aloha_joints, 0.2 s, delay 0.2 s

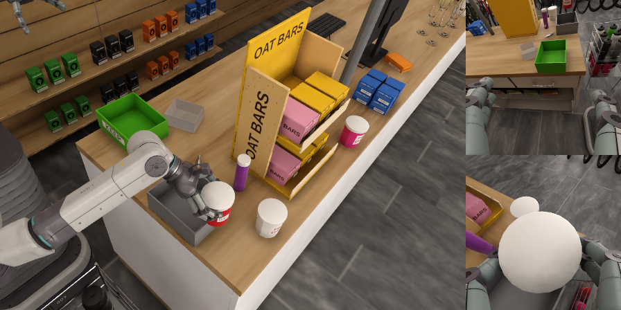R joints 114 117 -87 103 -122 73 -51, 387 -783 191, 41 -59 -70, -82 -58 0, 73, tips 0 -49 146, 12 41 146, -12 41 146. L joints 54 41 -17 115 -83 85 -128, 467 94 296, 19 -81 -55, -97 -8 -23, 126, tips 0 75 145, 12 -74 147, -12 -74 147. Torso joints 239. Camera -13 -1079 948, 55 37 -75, 65 -75 10
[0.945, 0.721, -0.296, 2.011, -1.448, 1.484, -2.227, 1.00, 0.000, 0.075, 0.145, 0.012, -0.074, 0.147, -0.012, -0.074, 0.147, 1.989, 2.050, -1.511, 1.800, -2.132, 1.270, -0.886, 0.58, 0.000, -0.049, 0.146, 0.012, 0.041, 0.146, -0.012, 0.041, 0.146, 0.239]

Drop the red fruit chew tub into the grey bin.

[0.936, 0.721, -0.297, 2.010, -1.451, 1.480, -2.232, 1.00, 0.000, 0.075, 0.145, 0.012, -0.074, 0.147, -0.012, -0.074, 0.147, 2.000, 2.080, -1.542, 2.009, -2.118, 1.278, -0.835, 0.47, 0.000, -0.036, 0.145, 0.012, 0.029, 0.145, -0.012, 0.030, 0.145, 0.241]
